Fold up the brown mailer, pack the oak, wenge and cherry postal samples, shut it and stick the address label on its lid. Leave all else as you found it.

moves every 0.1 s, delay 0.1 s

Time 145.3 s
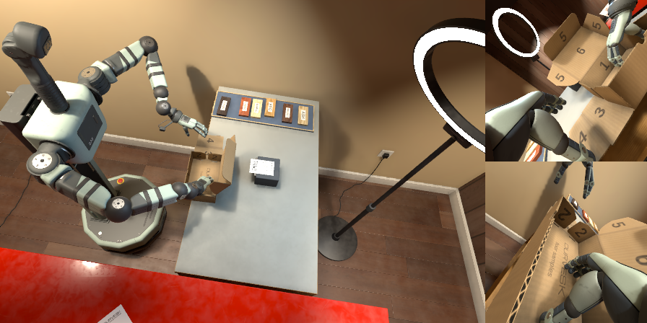C560 R478825401504600502548496587078t511492603i517581605m504582605r490582602e411754345 L465809466540590486414543528081t513510603i518411604m503411605r489410603e406744543

Rt503504501 L477530523497504490500
Rt503504501m501486501 L479537521497504488500
Rt503505501 L483544515496502486500
Rt503505501 L488548509496501486500e510549478
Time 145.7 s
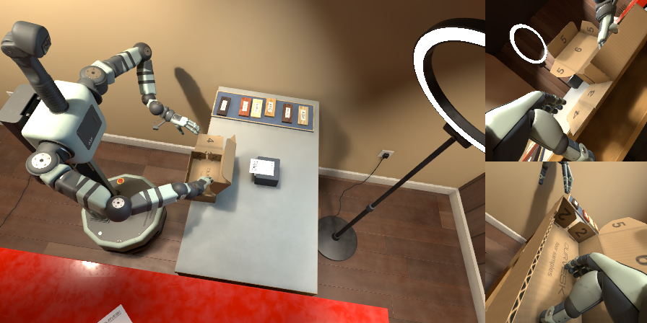C560 R478824401504600502548497588076t511493603i517581605m504583605r490582602e411753345 L455821476552583481422555530081t513510603i518411604m503411605r489410603e398757547

Rt503506501m501485501 L492533503497500491500e504537483
Rt504506501 L497512500
Rt503507501
Rt503507501 L501500498500500500500
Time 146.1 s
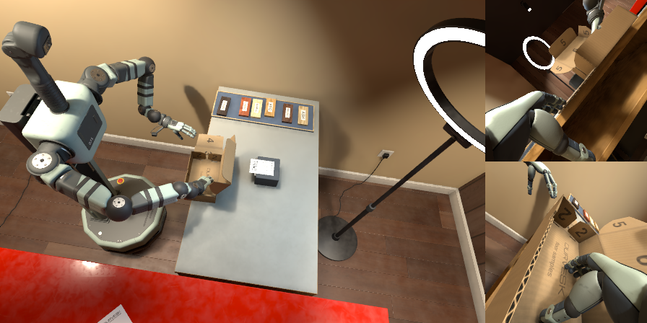C560 R478825401503600501548497588075t512494604i517581605m504582605r490582602e411753346 L451834479562575477430566527081t513510603i518411604m503411605r489410603e400771540

R492519494t504508501
hold
Rm500484502
Rt504508502
hold
Rt503508502 L500500499
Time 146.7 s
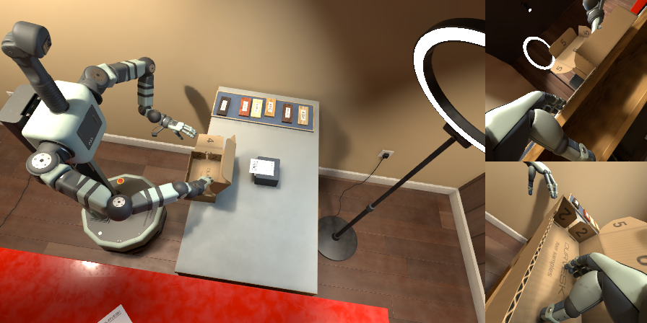C560 R478824401503600501548497588074t513496604i517581605m503582605r490582602e412753346 L452834479562575476430567527081t513510603i518411604m503411605r489410603e400771540

hold
Rt503508501
Rm501484501
Rt503509501
hold
hold
hold
hold
Rt503510501
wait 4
Rt503511502m501483501
hold
hold
hold
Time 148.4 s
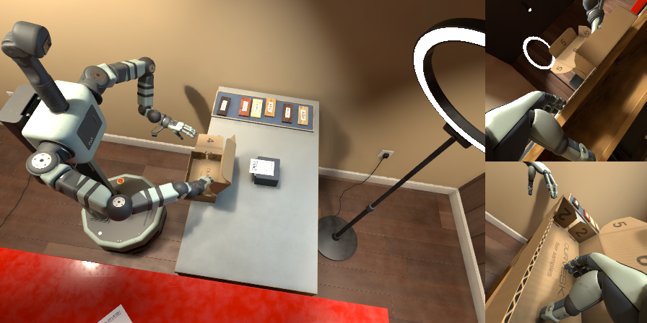C560 R478824401503600501548498588073t513496604i517581605m503582605r490582602e412753346 L451834479562575476430566527081t513510603i518411604m503411605r489410603e400771540

hold
hold
Rt502511501
Rm501483500
Rt502512501
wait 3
Rm500487502 L501510496500500499500e499510496
L503519493e498519491
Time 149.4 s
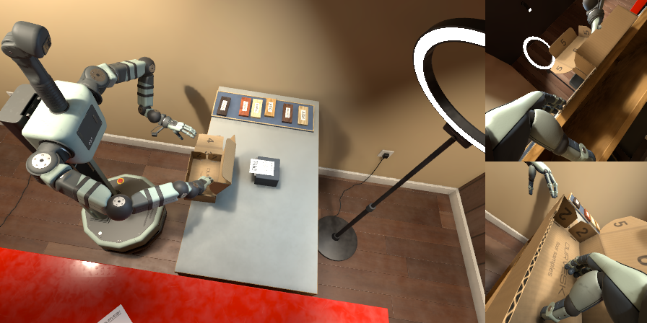C560 R478824401502600500548499588070t512497604i517582605m504577604r490582602e412753346 L452834479562575476431567527081t513510603i518411604m503411605r489410603e400773540

Ri501500500m500490502 L508519492499500499500e498518491
Rm500491502 L514512493e499511494
Rm500492502 L519505494e502504496
Rm500493503 L521498495
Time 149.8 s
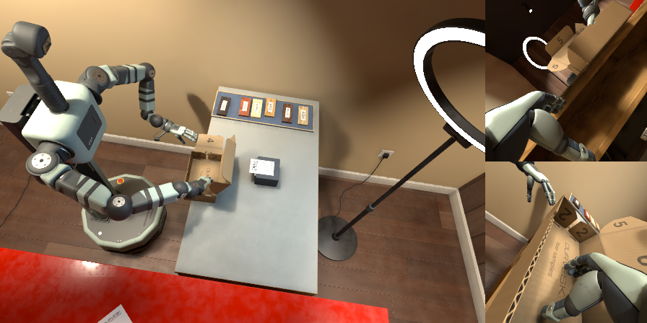C560 R478824401503600500548498588069t512498604i518581605m504577605r490582602e412753346 L456841476563573476431568526081t513510603i518411604m503411605r489410603e400778537

R493519494m500494503 L515483498501500502500
Rt503509502m500495503 L506469501502500505500
L502457502501500508500
R493519495t503506501m500496502 L500451500499500510500
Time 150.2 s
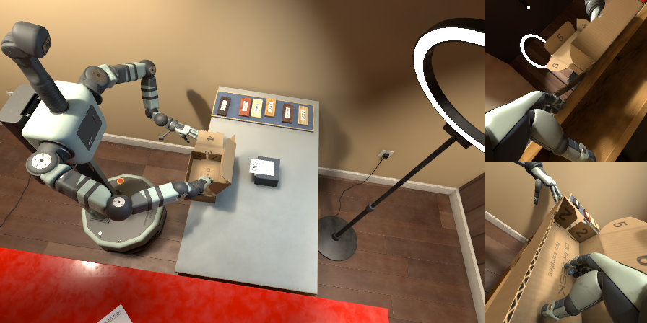C560 R478824401503600501548498588067t513500605i518581605m504577606r490582602e412753346 L460833476560577477428564527081t513510603i518411604m504411606r489410603e399768542

Rm499497502 L499450493498501511500m500498499
Rt503505500m499498502 L498453485497501511500m500498499
Rt503504500m499499502 L497459475496501509500
Rm500500502 L497465467497501507500m500501500
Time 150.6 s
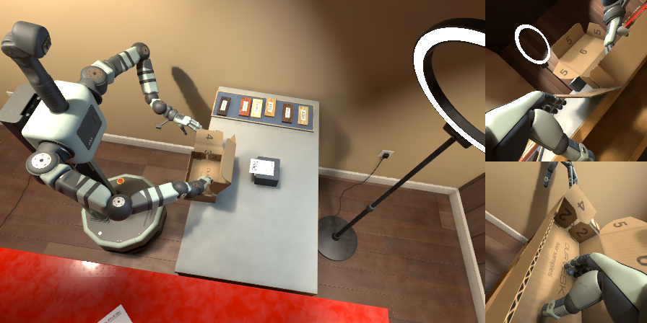C560 R478824401503600500548498588067t512500605i518581605m503577606r490582602e412753346 L460815474549583474421555526081t513510603i518412604m503410605r489410603e394756549

Rt503503501m500501502 L497473461497501505500m500501500
Rt503502501 L498479457498500503500
Rm500502502 L498487457499498501500
Rt503501500m500503502 L499491460500497499500
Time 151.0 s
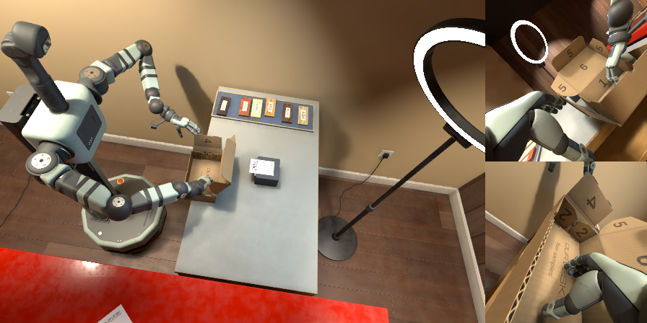C560 R478824401502600500548499588067t512500605i518581605m503578605r490582602e412753346 L458802456543585470417550524081t513510603i517412604m503410605r489410603e405752542

Rt503500500m500504502 L499497474i501498499
R493518495t503499500m499505502
hold
Rt503497499m499506501 L501501500500499500500
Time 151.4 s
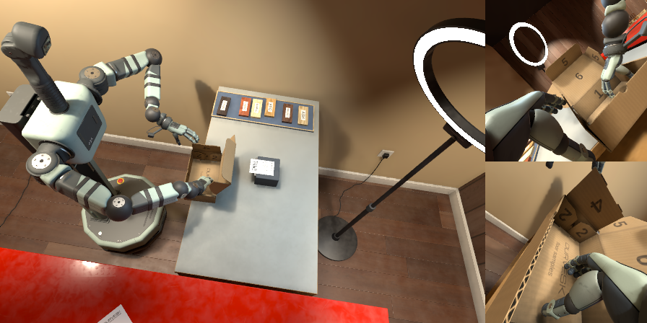C560 R478824400502600500548499588066t513501605i518581605m504578605r490582602e412753346 L457800448544585472417551522081t513510603i518411604m503410605r489410603e411755537

hold
Rt503496499m499507501
Rt503495500 L500500499
Rt503494500m499508502
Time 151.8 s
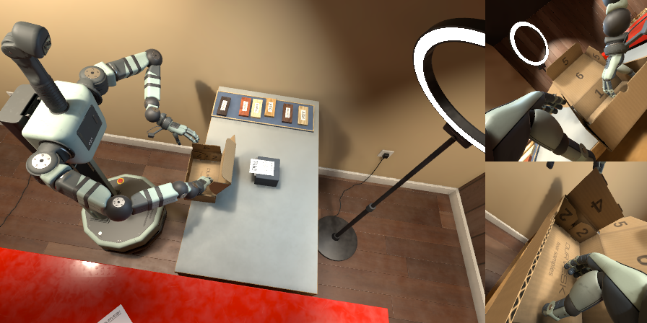C560 R478824400502600500548499588067t512501605i518581605m503579605r490582602e412753346 L457800448544585472416551521081t513510603i518410604m503410605r489410603e412755536

Rt504493499 Li500501500
Rt503493499m500509501 Li500502500
Li500503501
Li501505501
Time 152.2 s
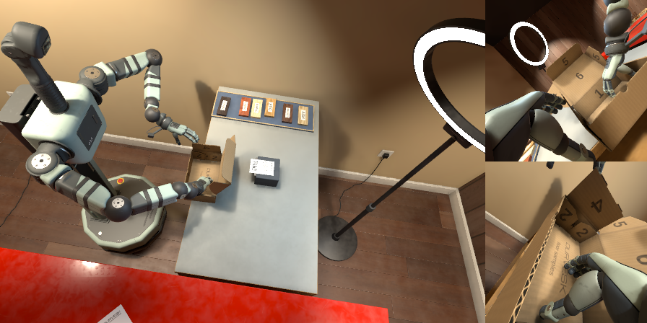C560 R477824400503600501548498588073t515496604i518581605m503580605r490582602e411753345 L457800447544585472416551521081t513510603i517411604m503410605r489410603e412755536

Rt500498500m500508502 L504500495499503501500i501506502
Rt500499500m500509502 L508500489496508504500i500507502
Rt499500500 L512502485495510506500i500507502e506475498
L514505483497507507500e512480490
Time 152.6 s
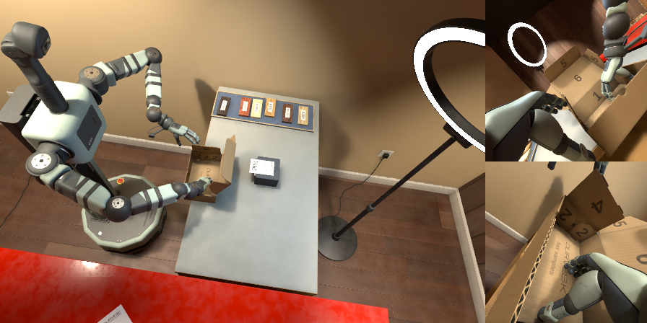C560 R477824400503600501548498588074t515495604i518582605m503581605r490582602e411753345 L459800444540585466416549525081t513510603i517419606m503410605r489410603e413749536

Rt498501500 L515508479501503506500
Rm500510502 L516512477505497504500
Rt498502500 L518515477508494503500i501499500
L518517478511492503500
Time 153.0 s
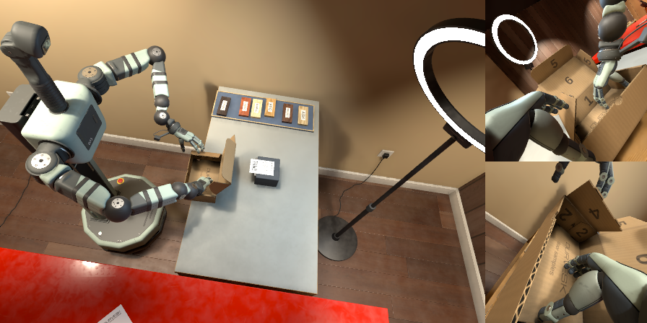C560 R477824400503600501549498587074t514495604i518582605m503581605r490582602e411753345 L465803436533589468414542527081t513510603i517422607m503410605r489410603e423745524

Rt497502500 L516516481512492503500i501498499
Rt497502500 L511514487511492505500
Rt496503500 L507512491510493507500i500497499
L505511493509493507500i500498500e511514463
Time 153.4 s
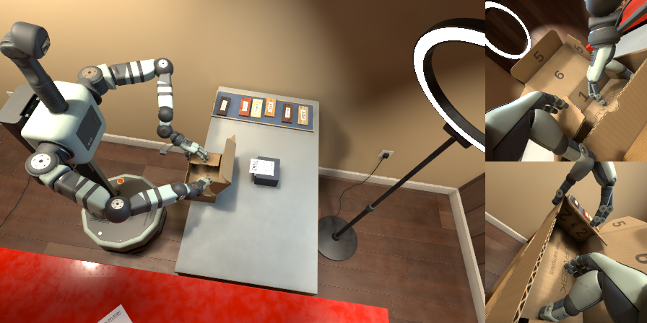C560 R477824400503600501549497587074t514496604i518582605m503582605r490582602e411753345 L470809429531594485409533523081t513511603i518421606m503410605r489410603e431748506

L505511492508494508500i500499500e509512466
Rt496503500 L504513492506497512500i500501501
Rm500509501 L504515495505500515500
L503517501504503514500t501498501i500498500m500500501
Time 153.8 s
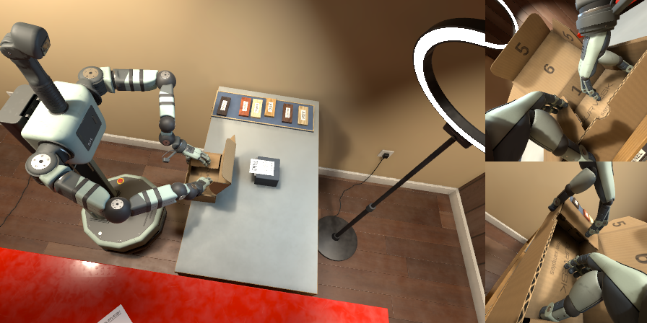C560 R477824400503600501549497587073t513496604i518582605m503582605r490582602e411753345 L471813426518598497404518520081t512512602i518419606m503410605r489410602e434751495

L503517508503506512500t501497501i500493499
L502518516502511510500i500492498r500502500
Rt498502501 L503516518502512507500t499494502
Rm500507501 L503511514501508504500t497494501r500504501
